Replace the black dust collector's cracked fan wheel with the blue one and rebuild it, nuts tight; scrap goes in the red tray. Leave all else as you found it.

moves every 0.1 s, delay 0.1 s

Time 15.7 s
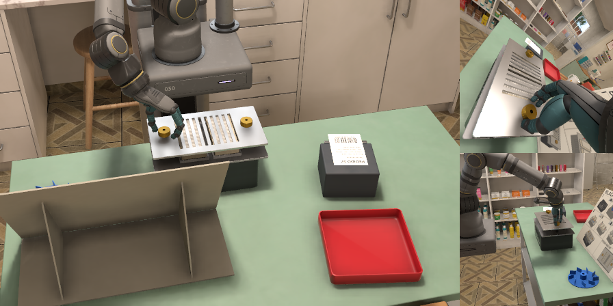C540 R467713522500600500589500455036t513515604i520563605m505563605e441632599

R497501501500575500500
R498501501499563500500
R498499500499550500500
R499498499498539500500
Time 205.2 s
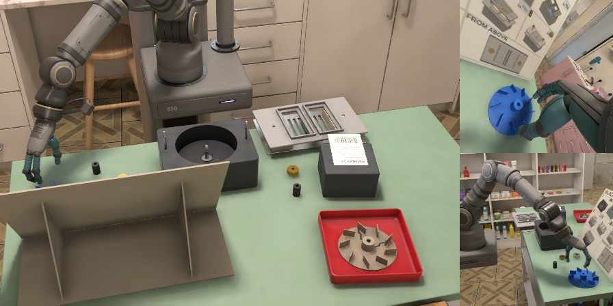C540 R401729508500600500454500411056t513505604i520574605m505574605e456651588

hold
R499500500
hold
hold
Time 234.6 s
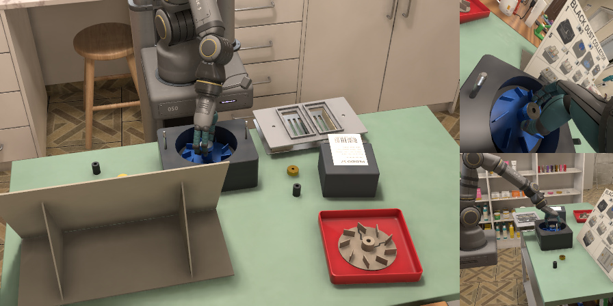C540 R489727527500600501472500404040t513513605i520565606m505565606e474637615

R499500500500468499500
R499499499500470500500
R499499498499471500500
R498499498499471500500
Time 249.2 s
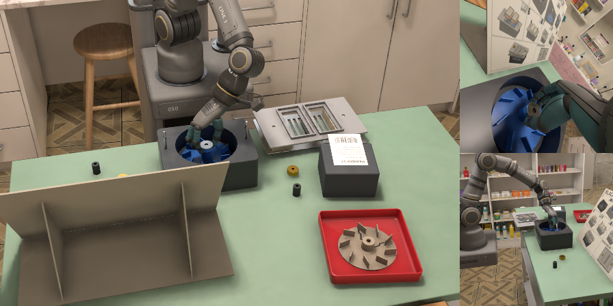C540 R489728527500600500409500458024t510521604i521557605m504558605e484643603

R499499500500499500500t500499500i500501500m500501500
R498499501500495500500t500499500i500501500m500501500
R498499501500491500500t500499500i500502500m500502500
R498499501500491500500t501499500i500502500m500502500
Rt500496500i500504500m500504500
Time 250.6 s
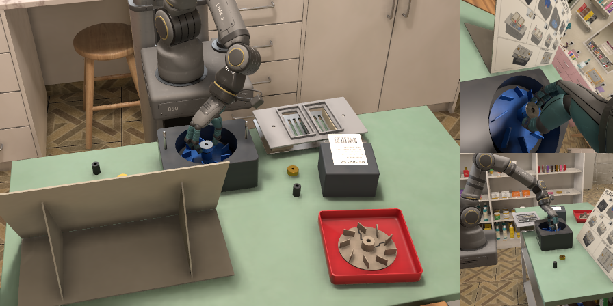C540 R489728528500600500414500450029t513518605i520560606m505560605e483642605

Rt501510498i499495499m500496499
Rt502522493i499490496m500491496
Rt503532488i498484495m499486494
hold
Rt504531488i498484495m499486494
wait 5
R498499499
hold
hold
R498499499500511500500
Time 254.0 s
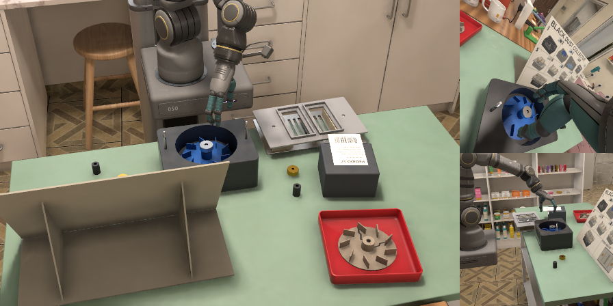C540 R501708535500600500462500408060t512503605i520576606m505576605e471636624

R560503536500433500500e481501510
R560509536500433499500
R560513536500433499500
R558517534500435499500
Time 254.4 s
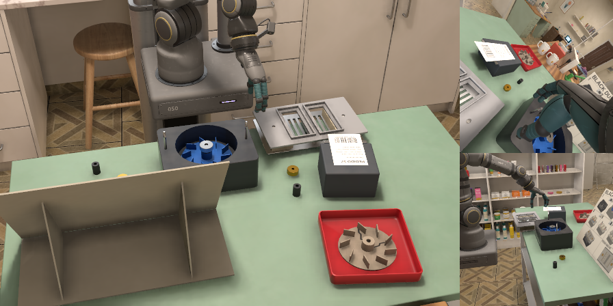C540 R520708546499600501534501406062t513502605i520576606m505577605e465636629

R555519532500437499500
R554523530500438499500
R553527530500437498500
R548532526500438498500
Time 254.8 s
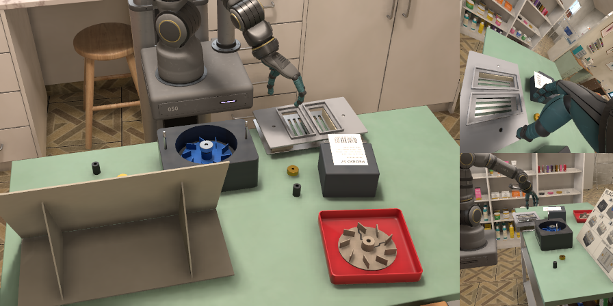C540 R538714557498600501587502451062t513502605i520576606m505577605e469636623

R541538522501441497500
R528536515501455497500e556519479
R516530508501473497500
R506521503
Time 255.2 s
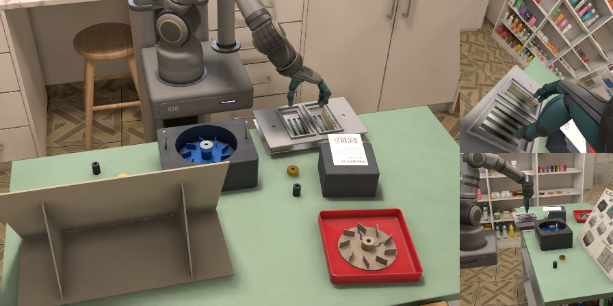C540 R552725564498600499599502512062t513502605i520576606m505577605e489640616

R501513501
R500507500
hold
hold
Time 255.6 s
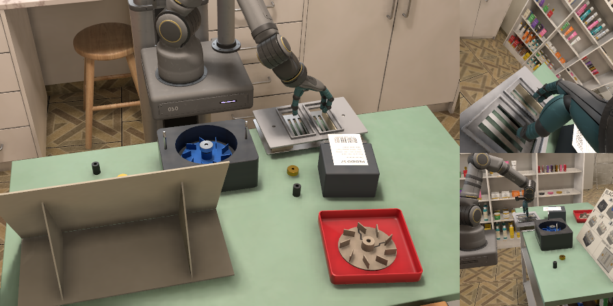C540 R553730565500600500597500522062t513502605i520576606m505577605e494643614

hold
R499510499t500501500m500499500
R499518498500499500500t500507500i500494500m500493500
R498522498t500512500i500489500m500488500
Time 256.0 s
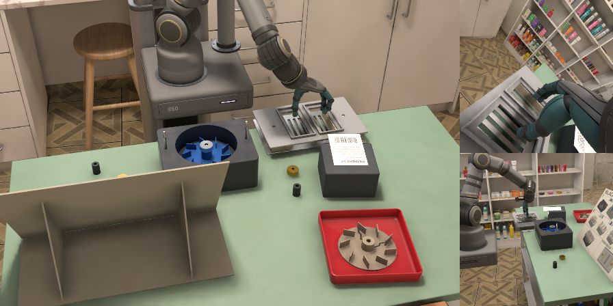C540 R554732565500600500597500522062t513502605i520576606m505576605e494643613

R499519499t500512500i500489500m500488500
R499513499t500511500i500489500m500488500
Rt500510500i500488500m500489500
R499503500t500509500i500494500m500495500
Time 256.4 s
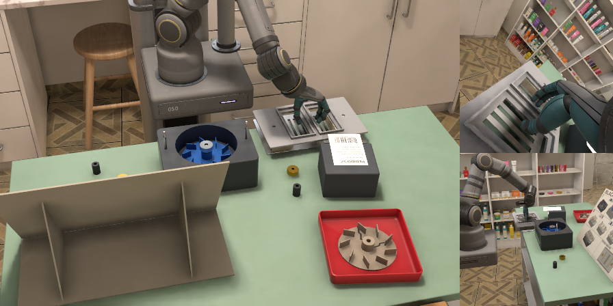C540 R553738565500600500597500523035t513515605i520563606m505562605e497645611

Rt500503500i500494500m500501500
Rt500504499i499497499m500498499
Rt501513497i499492498m500492498
Rt502521493i498488496m500487496
Rt503523493i499487497
Rt503524492i498486496m500487495
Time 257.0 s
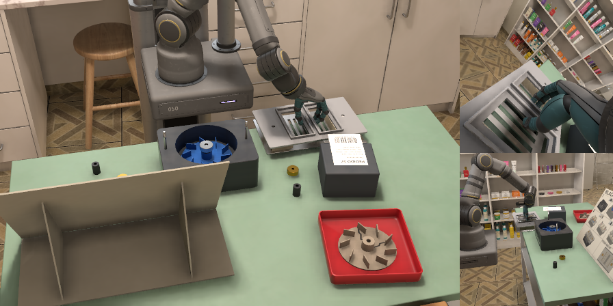C540 R553738565500600500597500523026t513519604i520558605m506558605e497645611

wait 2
R499499499i499486496
R499495499e502496500
R499487499e502488500
R500477500e500479501
R500468500e498473501
R500466500e497471501
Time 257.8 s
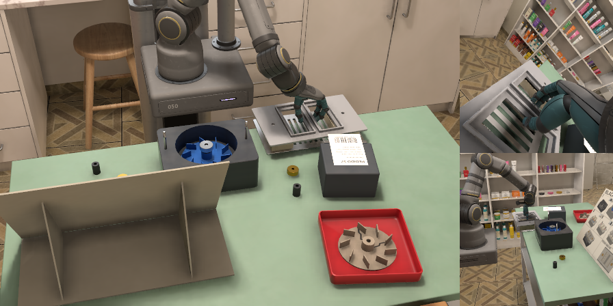C540 R553735565500600500597500523026t513519604i521558605m506558605e498642611

R499467500e498471501
R499469500e499472500
R499474499e502473499
R499483499e503480498
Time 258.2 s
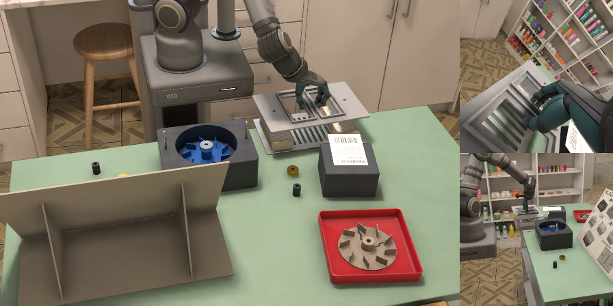C540 R553726565500600500597500523026t513519604i521558605m506558605e497633612

hold
hold
hold
hold
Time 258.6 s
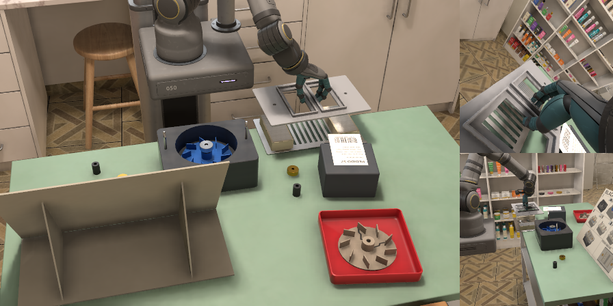C540 R553721565500600500597500523026t513519604i521558605m506558605e498628611

R494484497
R486471492
R473463484500501500500
R461463476
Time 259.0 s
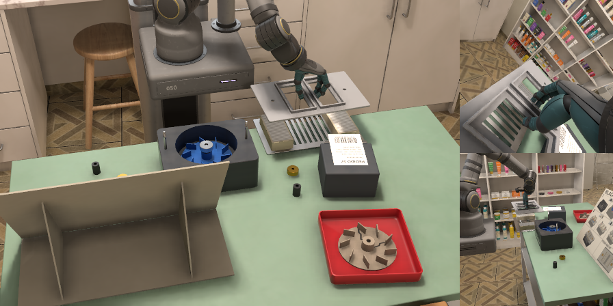C540 R551716564500600500597500523026t513519604i521558605m506558605e496627612

R451469470
R445475467501501500500
R442481466501502500500
R441486465
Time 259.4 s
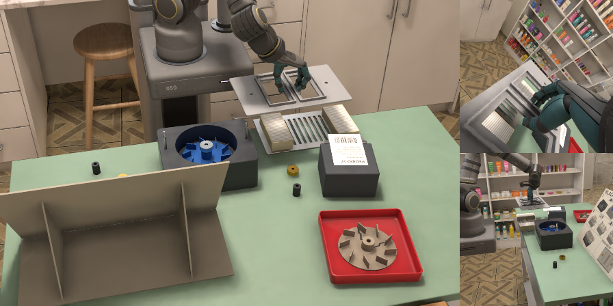C540 R536707555500600500598500522026t513519604i521558605m506558605e489624612

R441489464e498503485
R440493464500501501500e501506481
R440495464e503509477
R440498464500501501500
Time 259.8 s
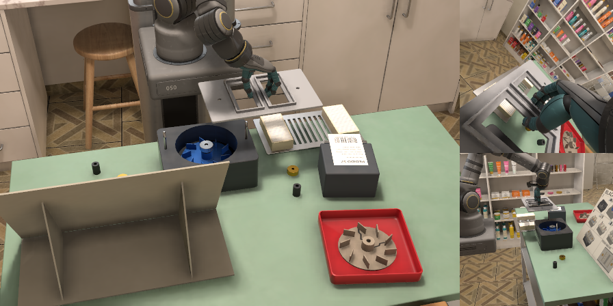C540 R518704544500600500598500521026t513519604i521558605m506558605e487625607

R440500465500502500500
R441504466t504524492
R447508469
R455513474
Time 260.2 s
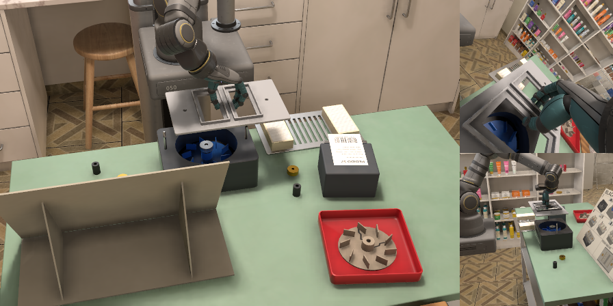C540 R499704533500600500598500519026t514519604i521558605m506558605e486629598

R470515482
R484515491
R494512496
R498509499
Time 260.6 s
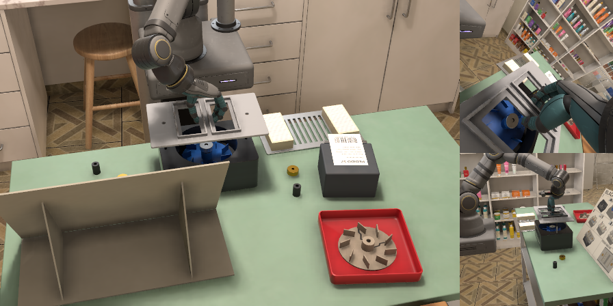C540 R489709528501600500598499519026t515519604i521558605m506558605e485634589

hold
hold
hold
hold
hold
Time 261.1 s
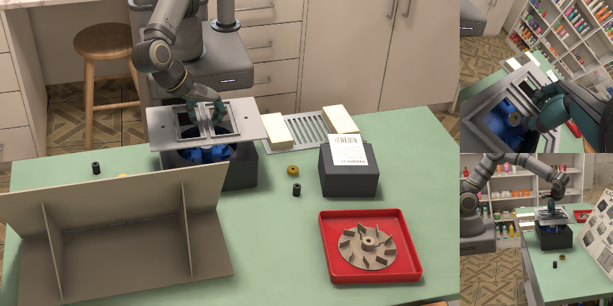C540 R489711527500600500598500519026t515519604i521558605m506558605e485634588

hold
R500499500t501524492i498487496m498488496
hold
hold
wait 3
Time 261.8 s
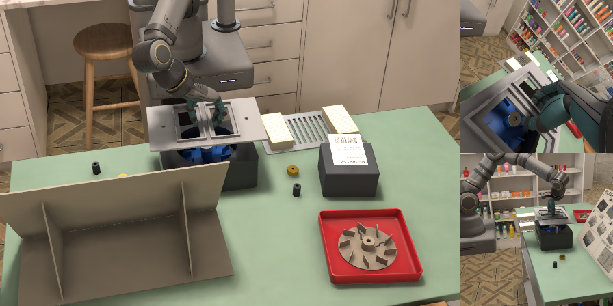C540 R489711527500600500598500519026t514519604i520558605m504557605e485634588

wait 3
Rt500525492m500489496
hold
hold
R500502501499498500500
R501504501498496500500
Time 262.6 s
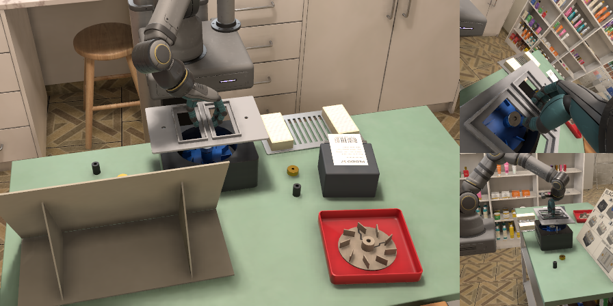C540 R489711527500600500598500519026t512519604i520558605m505558605e485634588

R501506501e504502499
R500506500e504503498
R500504500499499500500
hold
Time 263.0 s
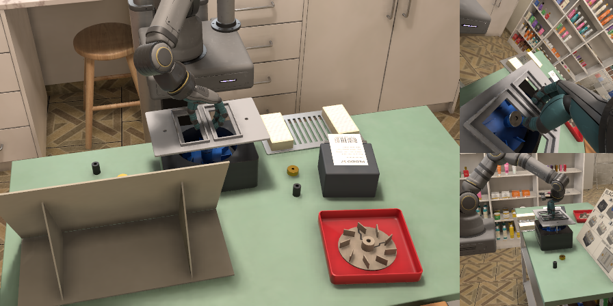C540 R490713528500600498598500522026t512519604i520558605m505558605e486635588

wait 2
R499500500
R499498500
R499495500
R500493499
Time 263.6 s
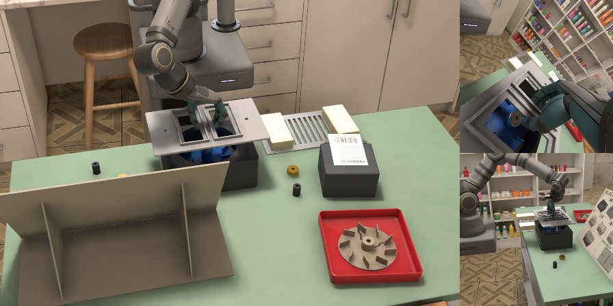C540 R490713528500600498597500522026t512519604i520558605m505558605e486635588

R500493499
hold
hold
hold
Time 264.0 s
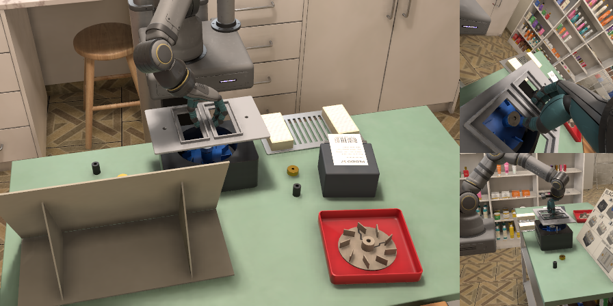C540 R490711527500600498597500522026t512519604i520558605m505558605e486634589

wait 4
R499501500499503499500
R499504499499505499500
R499506499499505499500
R499506499499503499500
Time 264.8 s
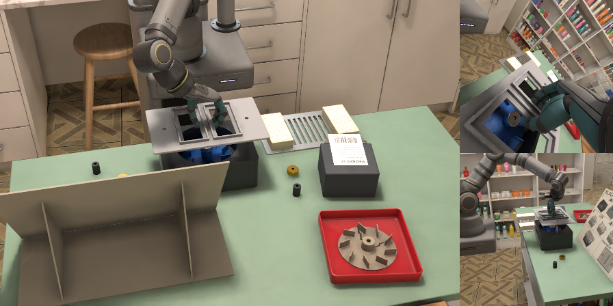C540 R490711527501600497598500520026t512519604i520558605m505558605e486634589

hold
hold
hold
hold
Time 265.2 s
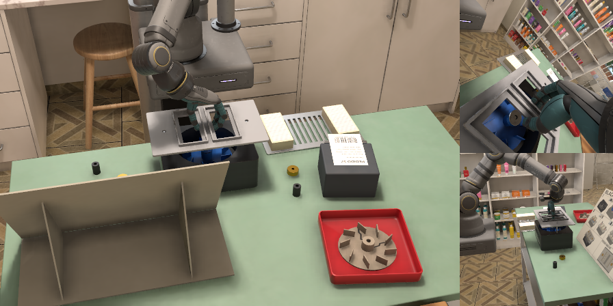C540 R490713527502600496598499518026t512519604i520558605m505558605e485634589

R500504500
R500508500
R500513500
R499517499
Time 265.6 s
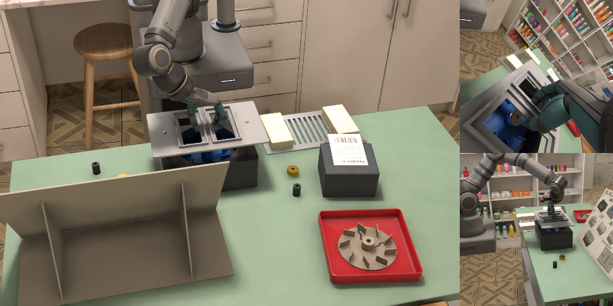C540 R490715527502600496598499518026t512519604i520558605m505558605e486635589

R499522499
R499526499
R500523499t503524492i498488497m500488495
R500516499
